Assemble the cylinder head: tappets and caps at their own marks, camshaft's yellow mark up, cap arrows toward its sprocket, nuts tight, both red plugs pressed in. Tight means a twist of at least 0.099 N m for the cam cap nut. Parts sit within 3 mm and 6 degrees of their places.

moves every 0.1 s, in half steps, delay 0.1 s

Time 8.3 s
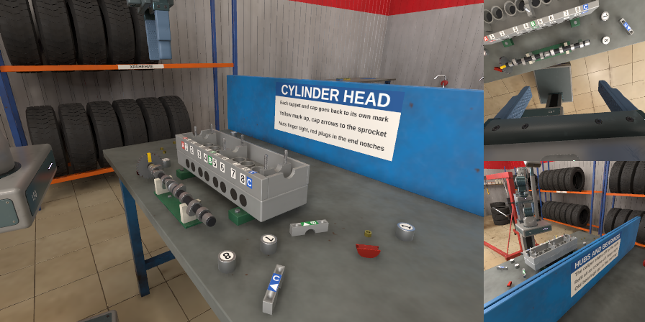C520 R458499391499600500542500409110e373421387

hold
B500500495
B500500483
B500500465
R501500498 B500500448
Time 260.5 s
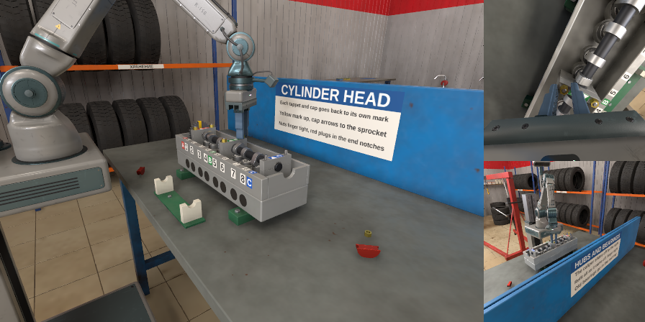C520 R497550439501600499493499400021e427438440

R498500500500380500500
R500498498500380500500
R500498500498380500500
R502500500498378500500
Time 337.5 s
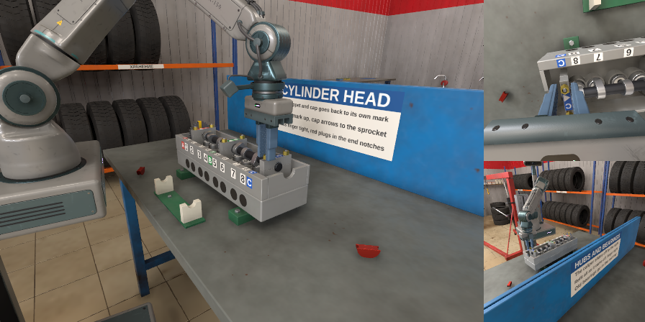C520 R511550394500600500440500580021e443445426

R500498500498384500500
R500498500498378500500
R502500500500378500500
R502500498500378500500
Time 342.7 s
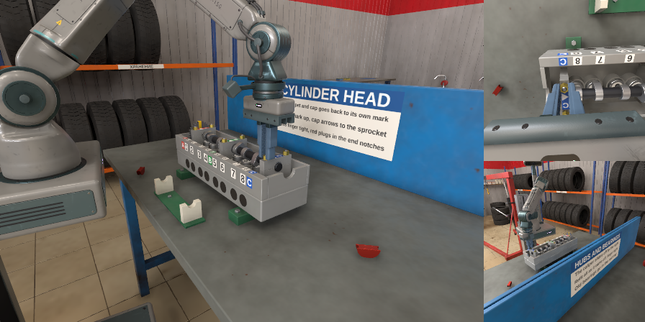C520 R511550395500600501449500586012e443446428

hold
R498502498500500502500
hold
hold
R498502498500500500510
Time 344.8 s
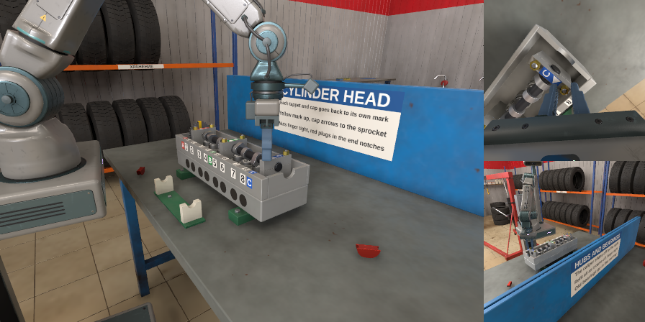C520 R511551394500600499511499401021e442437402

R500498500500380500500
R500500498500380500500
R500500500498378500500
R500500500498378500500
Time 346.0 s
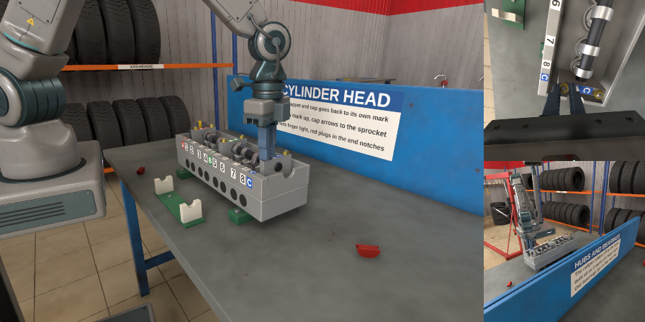C520 R511551394500600500552500585012e442438381

hold
R500500500500508500500
R500500500500550500500
R500500500500594500500
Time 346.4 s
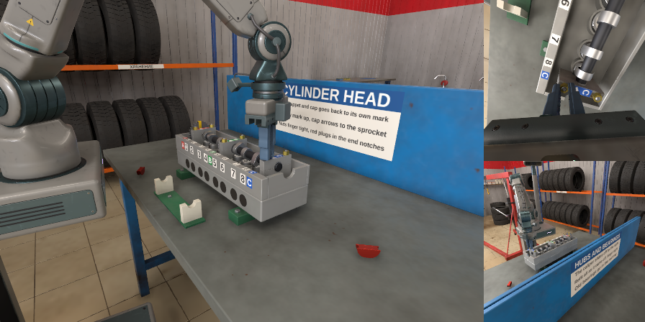C520 R511551394500600500562500579012e442438382

R500500502502618500500
R500500502502622500500
R500500502500622500500
R502500502500622500500e500498544
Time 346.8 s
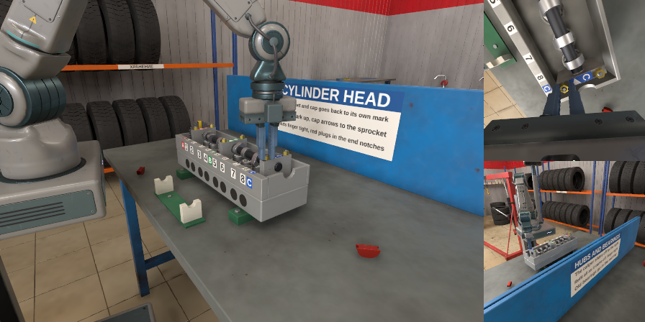C520 R510551394500600500600500505012e442437389

R502500502502624500500
R504500502502624498500
R504500502500624498500
R504500502500622500500
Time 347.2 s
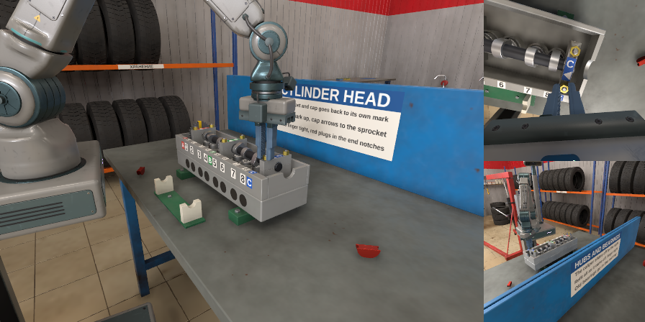C520 R510551394500600500567500425012e442437398

R506500502502622498500
R506500500502624498500
R506500500500624498500
R506500500500622500500
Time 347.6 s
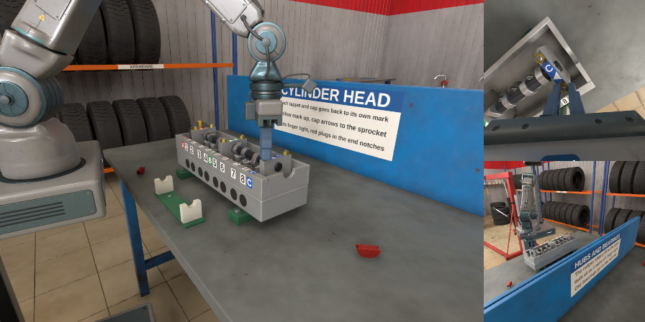C520 R510551394499600500485500401012e442437405

R506502498500622498500
R506502498500624498500
R506502498500624498500
R504502498500624500500
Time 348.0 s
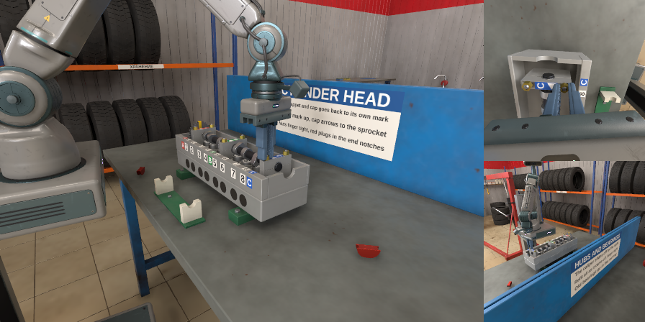C520 R510551395499600500414499449012e442439412

R504502496500624500500
R502502496500622500500
R502502496500622500500
R500502496500624500500e505522550
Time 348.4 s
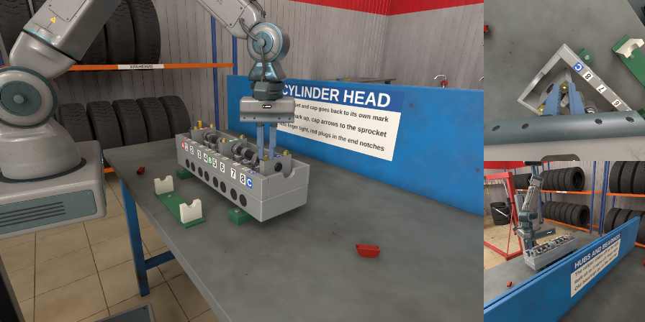C520 R511551395500600501406499534012e443442420

R500502496500624500500
R500502496500616500500
R498502498498574500500
R498502498498530502500
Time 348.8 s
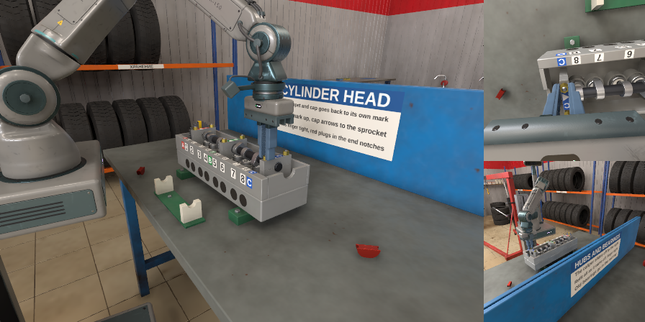C520 R511550395500600500454500589012e444446429

R498502498500508502500
hold
R498502498500502500510
R498502498500502500509
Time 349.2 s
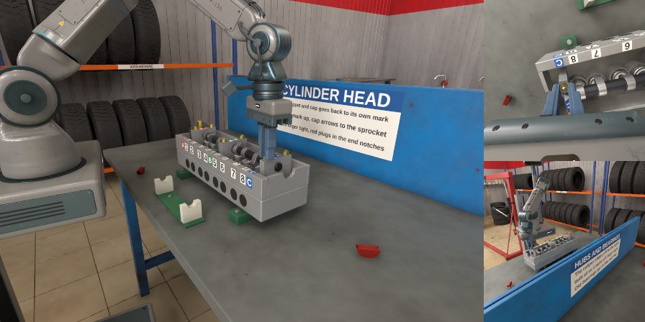C520 R511551394500600500456500590022e444447429

hold
hold
R500498500
R502484498
R506470494500498500500
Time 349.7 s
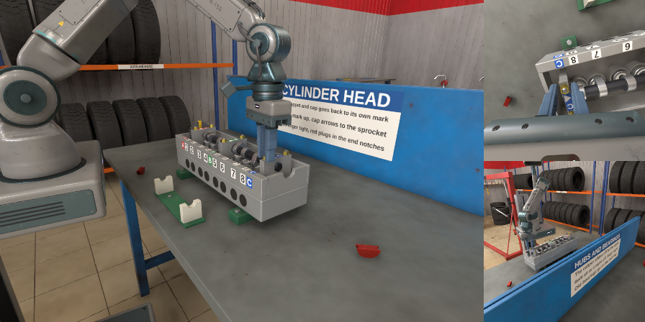C520 R511550394500600500457500590021e443446429

R523462483500486500500
R542468470500470500500
R556488459500444500500
R563508453500420500500
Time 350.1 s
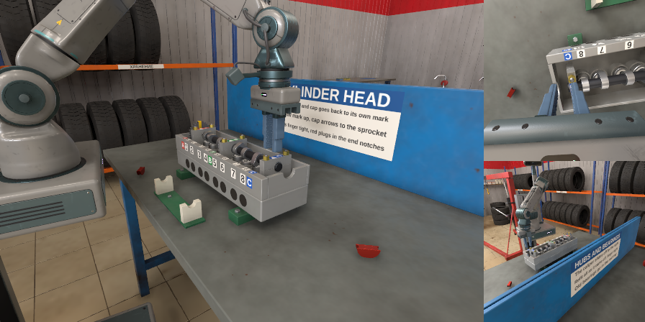C520 R517544390500600500444500583021e447447424

R563522453500406500500
R561530453500404498500
R558536455500404498500
R556538457498404498511
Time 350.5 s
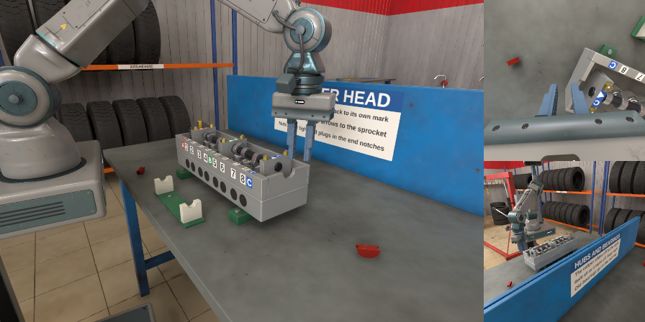C520 R529549380500600500405499531021e458454411

R556540457498404500500
R554542459500404500500
R554546459500406500500
R554548461500406498500
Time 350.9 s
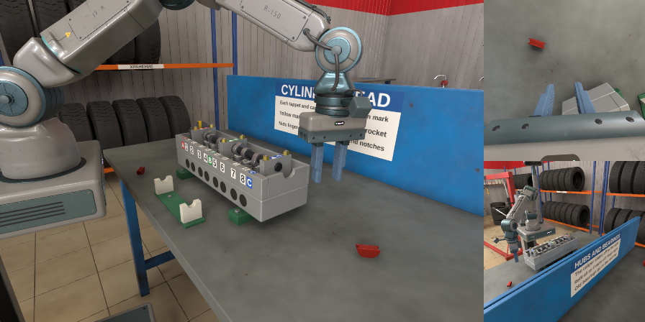C520 R541557372499600500407499463032e468464399

R552552463500404498500
R550554463500404498500
R546556462500410498500
R542556468498422498500
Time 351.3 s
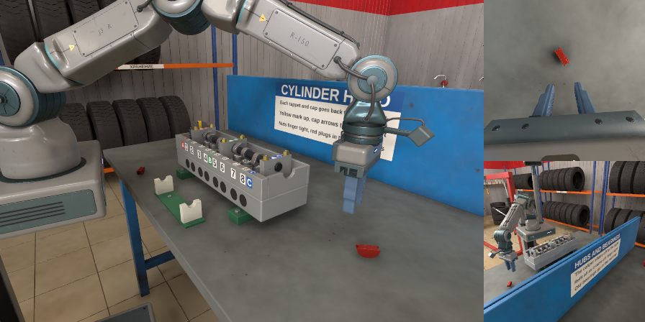C520 R552568363500600500451500413032e475479387

R529548477498448500500
R517538489500476500500
R508520496500492498500
R502506498
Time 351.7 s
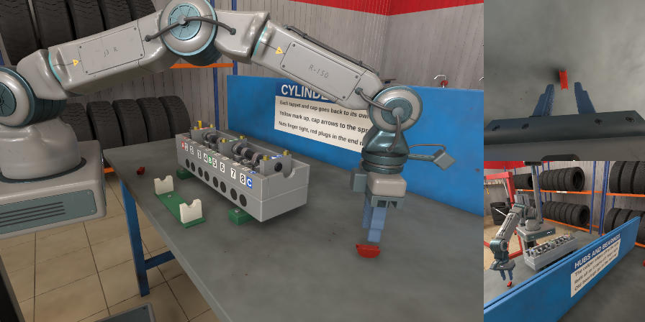C520 R557578359500600500481500402032e478489382

R500498500
hold
R500502500
R500518502
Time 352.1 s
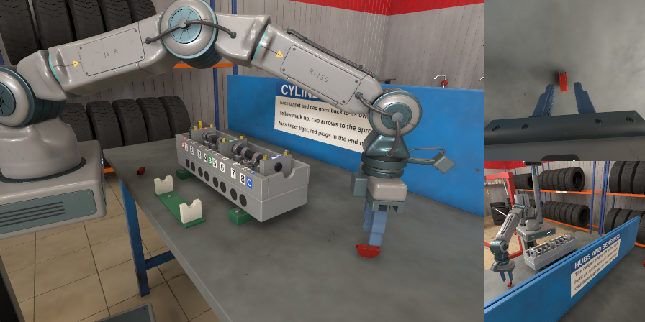C520 R557578359500600500482500402032e478488383

R498534504
R498542504500502502500
R498538502
R500522500500500500500
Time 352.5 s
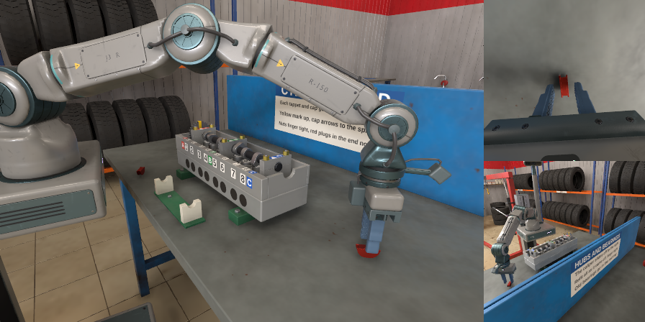C520 R557585360500600500481500402032e479493383

hold
hold
R500500500500500500468
hold
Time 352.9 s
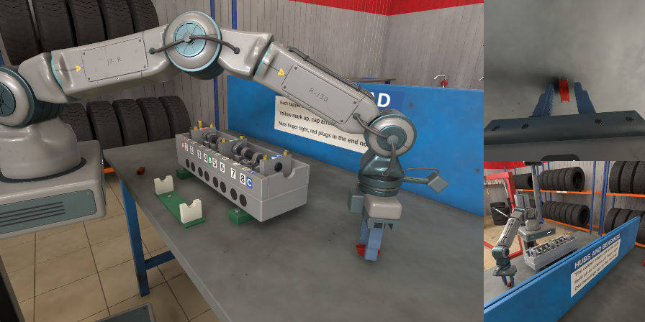C520 R557587360500600500481500402030e479493383

hold
hold
hold
hold
R496482504
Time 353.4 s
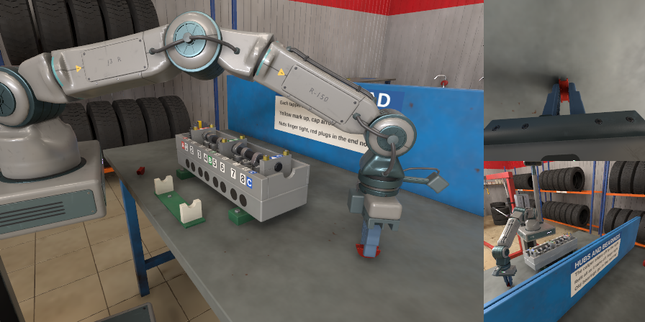C520 R557587360500600500481500402013e479493382

R492464508500498500500
R479444521500490500500
R464434532500480500500e474416531
R456432540500470500500
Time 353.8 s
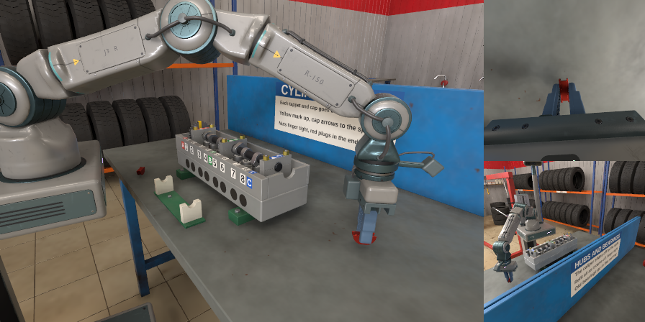C520 R553577364500600500488500401013e476481386

R452436542500466502500
R452442544500462502500
R450444543500462502500
R448446545498462502500
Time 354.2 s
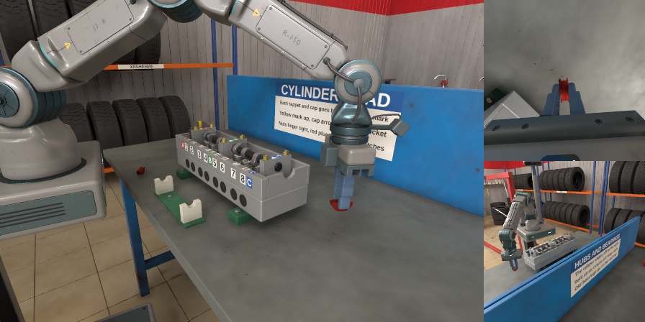C520 R541563374500600500518500402013e467464391

R447448547498462500500
R447450549500462500500
R445452549500462502500
R443458549500464502500
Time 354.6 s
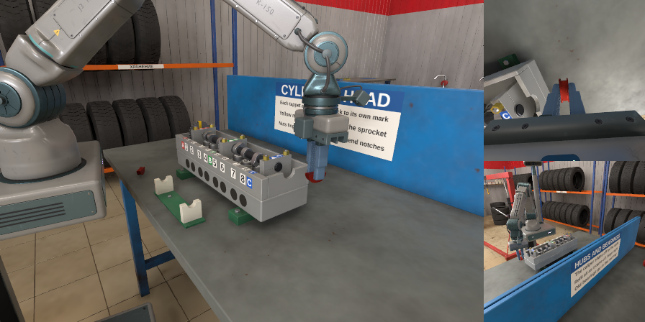C520 R532554382500600499541499409013e457450395

R445468549500466502500
R458486540500478500500
R473504525500488500500
R487508511
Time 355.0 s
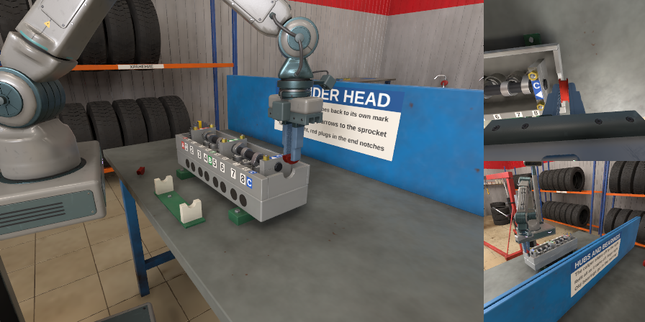C520 R523550391500600499556499417013e449443398

R496504504
hold
hold
hold
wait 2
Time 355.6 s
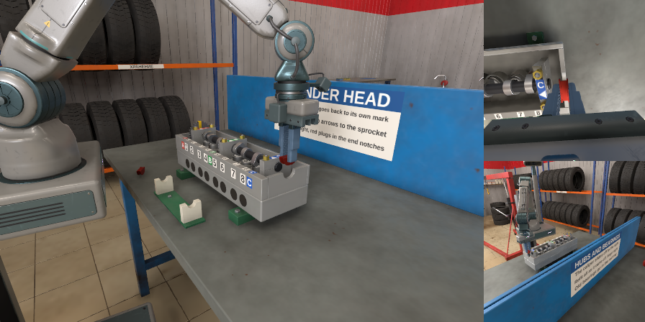C520 R522551391500600499557499418013e449443398

R500508500502500500500
R500516500504498502500
R500522500
R502520500
R500520502
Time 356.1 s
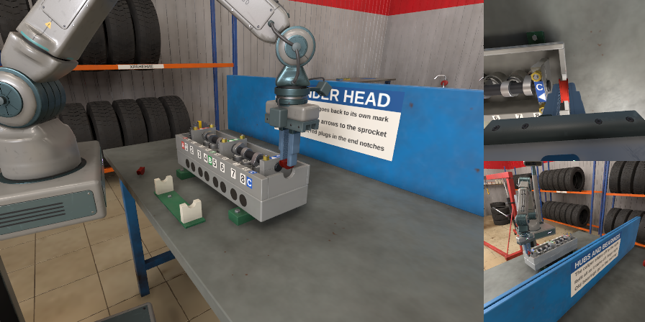C520 R522554391499600501557501418013e451445397

R500520500
R500520500
R500518500
R500512500
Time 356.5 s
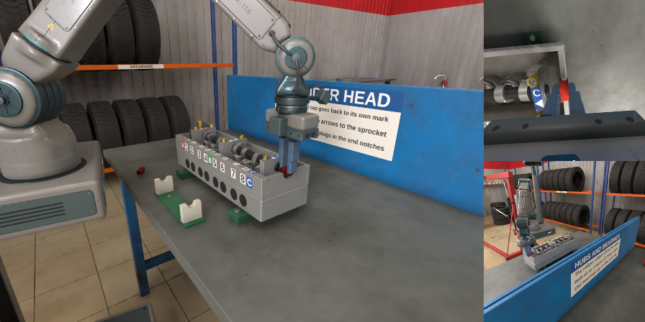C520 R522558391499600501557501418013e453446397

hold
hold
R500506500
R500512500
R500518500
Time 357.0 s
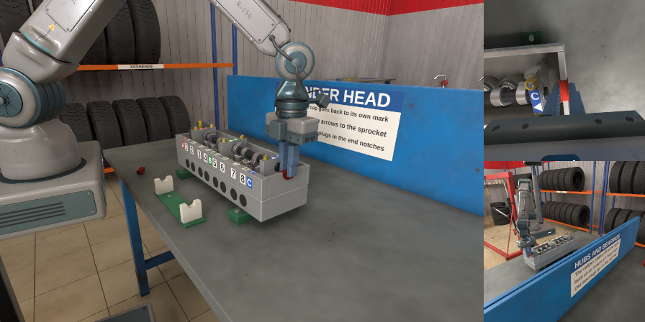C520 R522559391499600501557501418013e453447397

R500524500
R500524500
hold
hold
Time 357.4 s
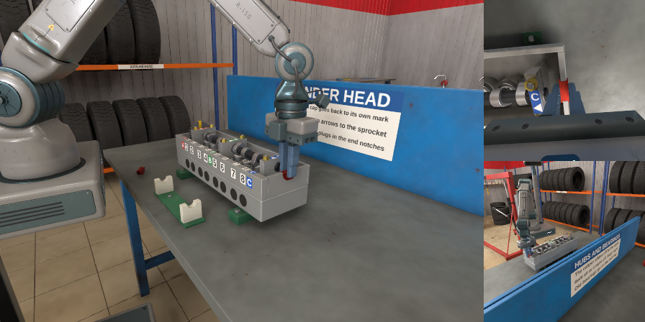C520 R522560391500600501557501418013e454447397

R500510500
R498498500
R498496500
hold
hold
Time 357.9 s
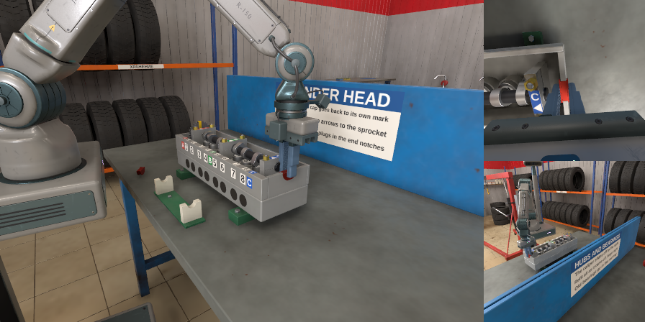C520 R522560391499600501557501418013e453447397

R500496500500500500510
R500496500500500500504
hold
hold
R500490500
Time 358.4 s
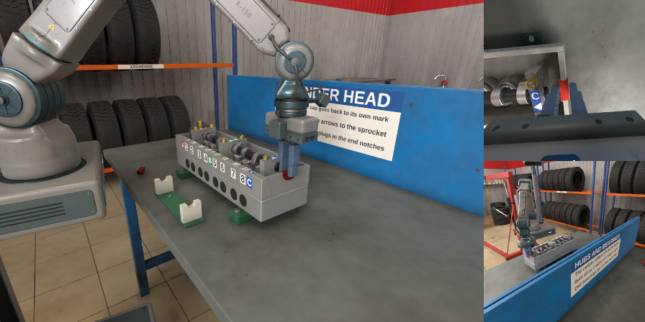C520 R522559391500600501557501418017e453446397

R498474500
R496452502
R490432505
R471430519500498500500
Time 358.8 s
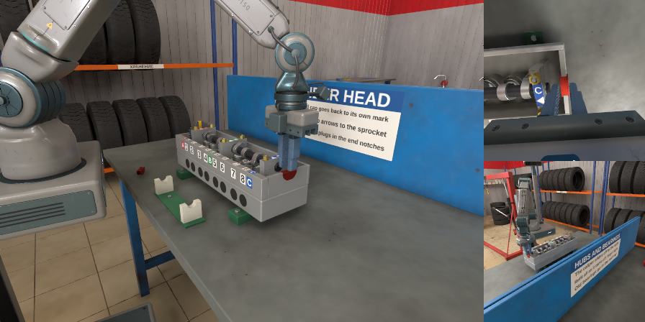C520 R521550392500600501557501418017e448442397

R442440537500494500500
R421460552500488502500
R411478559500482502500
R409494559500478500500
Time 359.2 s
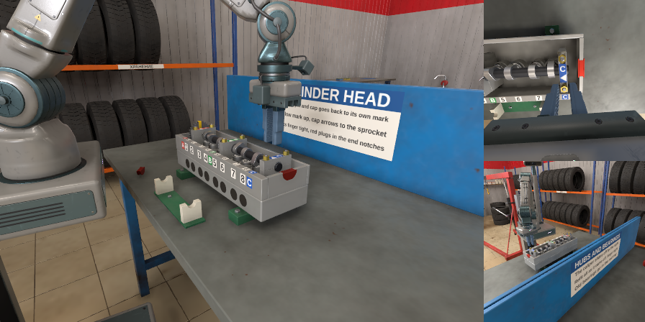C520 R509541400499600501562501422017e434432400

R409502559500476500500
R409508561500476500500
R409512561500476500500
R409516559500476500500
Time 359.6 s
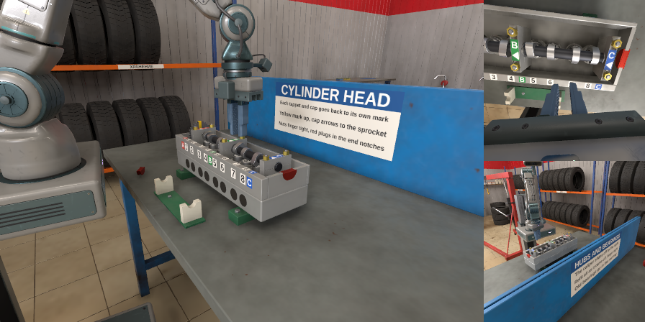C520 R488542414500600500576500435017e421426402

R409518559500476502500
R411522559500476502500
R411524559500476500500
R411526559500476500515
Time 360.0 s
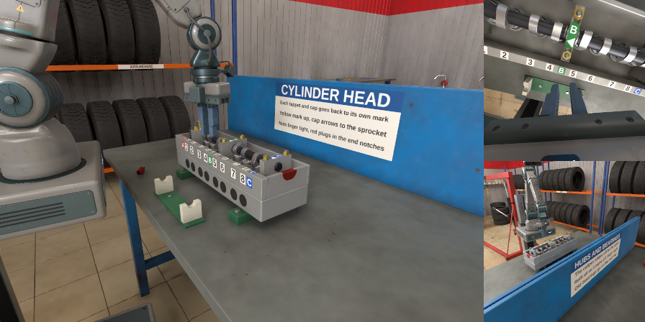C520 R471546424500600500585500448017e413424404

R411528559500476500500
R411530559500474500500
R411532559500474502500
R413534558500476502500
